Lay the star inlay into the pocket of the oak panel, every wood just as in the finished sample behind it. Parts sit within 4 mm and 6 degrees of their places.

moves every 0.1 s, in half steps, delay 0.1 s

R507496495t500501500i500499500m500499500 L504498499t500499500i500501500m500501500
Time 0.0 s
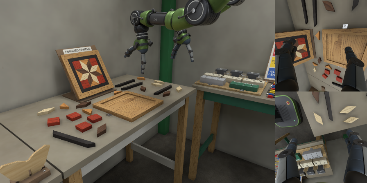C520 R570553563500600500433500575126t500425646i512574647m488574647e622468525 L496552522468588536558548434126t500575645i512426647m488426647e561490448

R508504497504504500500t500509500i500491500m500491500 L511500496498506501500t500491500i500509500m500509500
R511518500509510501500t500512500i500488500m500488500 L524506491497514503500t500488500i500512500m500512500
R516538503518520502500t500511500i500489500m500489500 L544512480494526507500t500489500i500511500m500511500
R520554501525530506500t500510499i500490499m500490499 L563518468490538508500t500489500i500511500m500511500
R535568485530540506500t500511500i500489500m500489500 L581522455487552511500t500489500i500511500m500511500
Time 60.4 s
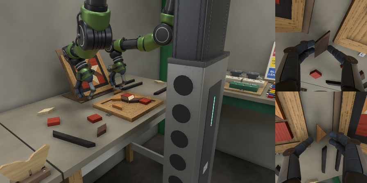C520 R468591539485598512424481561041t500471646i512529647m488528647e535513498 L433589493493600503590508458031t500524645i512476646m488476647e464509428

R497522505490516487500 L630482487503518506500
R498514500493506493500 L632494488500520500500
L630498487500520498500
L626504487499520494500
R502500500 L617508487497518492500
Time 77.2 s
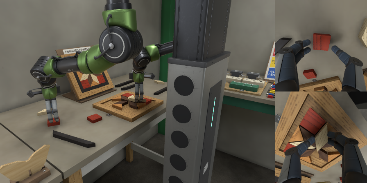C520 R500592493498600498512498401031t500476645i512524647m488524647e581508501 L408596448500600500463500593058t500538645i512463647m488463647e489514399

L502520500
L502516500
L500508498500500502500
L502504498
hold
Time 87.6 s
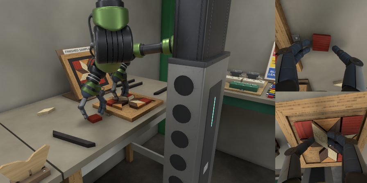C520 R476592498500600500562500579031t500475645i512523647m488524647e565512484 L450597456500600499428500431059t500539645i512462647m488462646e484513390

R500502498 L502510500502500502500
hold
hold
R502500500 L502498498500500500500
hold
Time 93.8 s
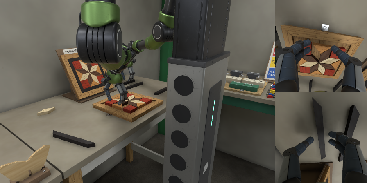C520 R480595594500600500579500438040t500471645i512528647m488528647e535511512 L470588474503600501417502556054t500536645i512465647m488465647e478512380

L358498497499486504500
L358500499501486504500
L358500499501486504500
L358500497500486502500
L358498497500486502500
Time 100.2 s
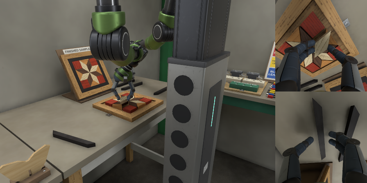C520 R480595594500600500579500438040t500471645i512528647m488528647e535511512 L483589484498600500401498488031t500525646i512477647m488477647e481514405

hold
L502502498500500498500
hold
hold
hold
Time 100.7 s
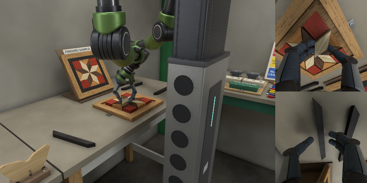C520 R480595594500600500579500438040t500471645i512528647m488528647e535511512 L484591485500600500401500487031t500525646i512477647m488477647e481514406

R502502498t500501500i500498500m500499500 L502502498
R500504498t500504499i500496499m500496499 L502506498
R500506498t500503500m500496500 L502508498
R500508498m500498500 L502510498
R499514496t500504499i500496499m500497499
R499518496t500501500i500499500m500499500 L500504498
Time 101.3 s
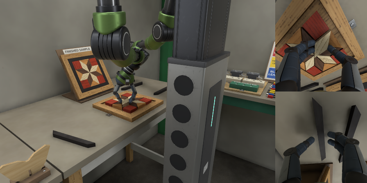C520 R480596594500600500579500438034t500474645i512525646m488525647e535511513 L484592485500600500401500487031t500525646i512477647m488477647e481514406

R499518496t500504499i500497500m500497499 L500502498
R500514498t500500501i500500501m500500501
Rt500503500i500498500m500498500
Rt500499501i500501501m500500501
R502500498i500501500
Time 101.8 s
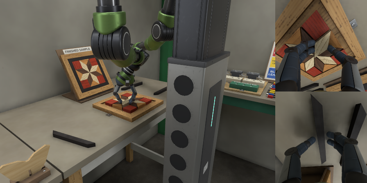C520 R480599594500600500579500438029t500477645i512522646m488523646e534510514 L484593485500600500401500487031t500525646i512477647m488477647e481514406

Rm500501500
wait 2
Rt500509500i500491500m500491500 Lt500497499i500503499m500502499
R500500498t500512500i500488500m500488500 L502502498t500501500i500501500m500501500
Rt500511500i500488500m500488500 Lt500502500i500498500m500498500
Rt500503499i500498499m500498499 L500498498t500503500i500497500m500497500
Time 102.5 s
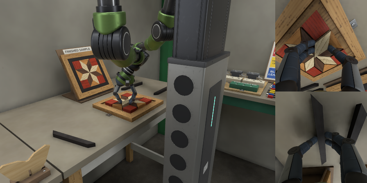C520 R480600594500600500579500438016t500483646i512516647m488517647e534510514 L484593485500600500401500487033t500526646i512476647m488476647e481514406

Rt500505497i500496498m500496498 L499484496t500503500i500495500m500495500
Rt500509496i500494497m500494497 L494472491500498500500
L483468470500490500500m500498500
R502496498t500509497i500493498m500493498 L469472446500480500500
R501482496500498500500 L454480420500470500500
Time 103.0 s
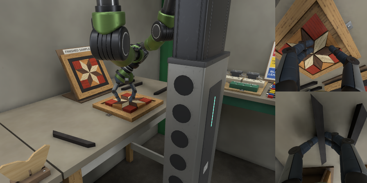C520 R480600594500600500579500438015t500484645i512516647m488516647e534510514 L483589482500600500401500484040t500529646i512471647m488472647e481514404

R501464494500496500500 L443488402500462500500
R503444483500488500500 L437494391500458502500
R509432466500476500500 L435498387500456502500
R514434439500454500500 L434500385500456502500
R520446414500436500500 L434500385500456500500
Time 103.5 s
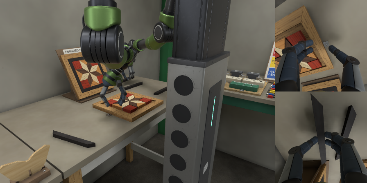C520 R481591591500600500584500445015t500484645i512516647m488516647e536511510 L471588462500600500409500458041t500529646i512471647m488472647e479513388

R523466397500422500500 L435500387500456500500
R524480391500416500500 L435500387500456500500
R524492389498414500500 L435500389500456502500
R524496389498414500500 L435500389498458502500
R526500388498414500500 L435500389498458502500
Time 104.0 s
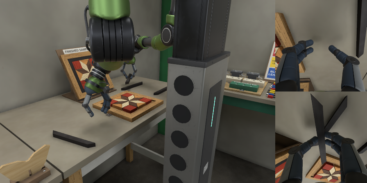C520 R485585570501600501600499497015t500484645i512516647m488516647e544514497 L457588439501600500427501432041t500529646i512471647m488472647e486509371

R526500390498414500500 L435500389498458502500
R526500390498414500500 L436506393500458502500
R526500388498414500500 L441512400500460502500
R526502388498414500500 L452524417498468502500
R524502389498414500500 L466532439498476502500
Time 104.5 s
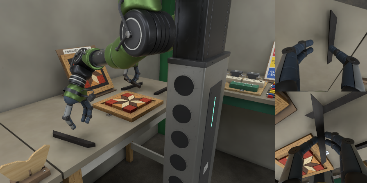C520 R490585547500600501583499556015t500484645i512516647m488516647e550514486 L444589417501600501450501413041t500529646i512471647m488472647e507505372

R524500391498414500500 L478534465
R524500391498414498500 L489528482
R526500388498414498500 L495516493
R526500388498414498500
R526500390498414498500 L500502500
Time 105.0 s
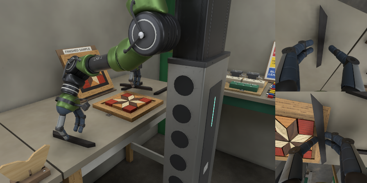C520 R495585524500600501535499594015t500484645i512516647m488516647e558513479 L440594411500600500457500410041t500529646i512471647m488472647e512506380

R526500390498416498500
R526500390498416500500
R526500390500416500500
R526500390500414500500
R525500393500416500500
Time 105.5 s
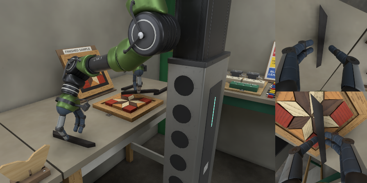C520 R501585502500600501475499597015t500484645i512516647m488516647e569511478 L440595411500600500457500410041t500529646i512471647m488472647e512506380

R525504396500418500500
R522508403500424500500
R520518416498434500500
R515524433498448500500
R509528458496468499500
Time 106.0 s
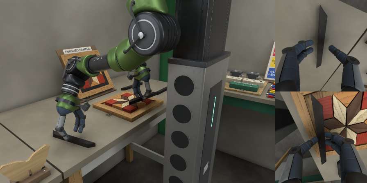C520 R505587481499600502428498569015t500484645i512516647m488516647e577510488 L440595411500600500457500410041t500529646i512471647m488472647e512506380

R505524479495484497500t500508497i500492497m500492497
R501516492
hold
hold
hold
